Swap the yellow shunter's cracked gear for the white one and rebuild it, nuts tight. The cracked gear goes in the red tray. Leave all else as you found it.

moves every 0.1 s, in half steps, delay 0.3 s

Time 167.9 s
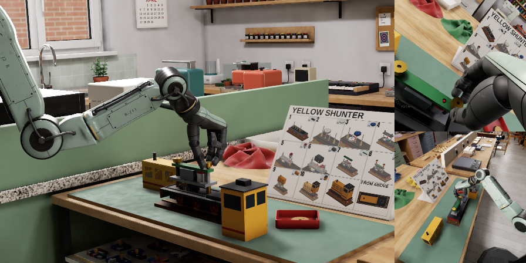C510 R503598681503600504574495567018t517536649i531574649m508573650r486552568e402570639

R466500514t505501499m500507500r500499506
R460500492r500499506
R488500469t502501500r501499506
R525500456t500501500i500501500r501499505
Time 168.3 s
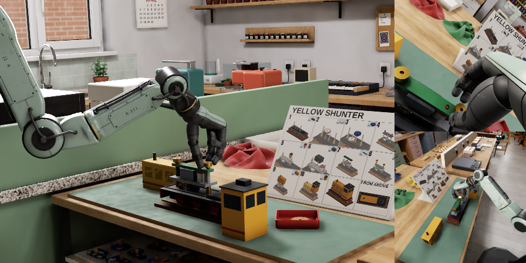C510 R502598685503600504573495568027t517530649i531576649m508576650r486552568e402570641

R547500451500500500500r501498505
R549502455m499493498
R539500486i499498500r500499502
R523498524i499496500m500499500
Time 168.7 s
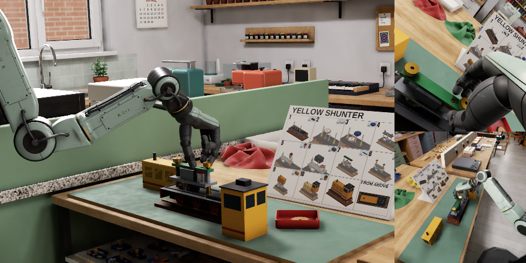C510 R499597681504600504573495568033t520531649i531580649m509586651r487550576e399571639

R499498539m500501500
R479500539
R472500534
R467500531t504503500i500501500
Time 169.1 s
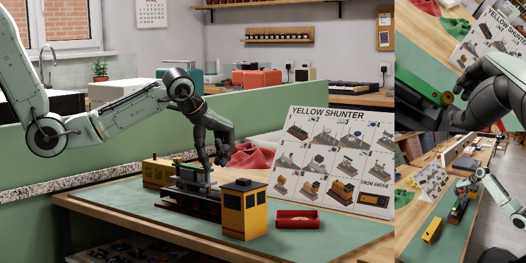C510 R507598678503600504573495568030t519531649i531581650m508580650r487548579e406569639

R461500514t505506500
R461500490t502503500
R490500470t500501500
R526500457
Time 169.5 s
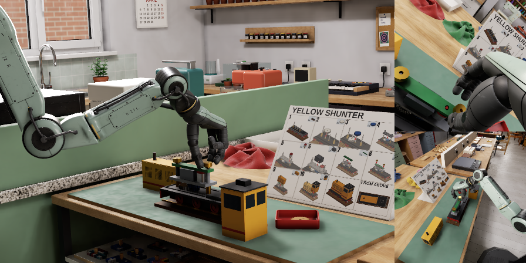C510 R502598685504600504573495568032t518529649i531580650m508581650r487548580e402570641

R545500450
R547502454m499494499
R538500488
R522500525i499495499m500499500
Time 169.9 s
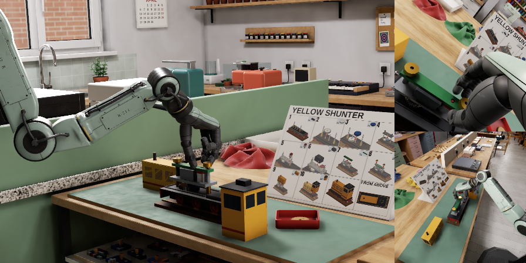C510 R499598681504600504573494568032t520532649i531581650m509586651r487548580e399571639

R499498539i500499500
R479500539
R472500534t501500500m500501500
R467500531
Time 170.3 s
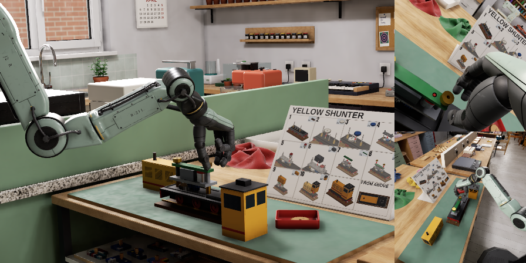C510 R507598678503600504573495568029t520532649i531581650m508580650r487548580e406569639

R461500514t505505499
R460500492
R490500470t500501500
R526500457
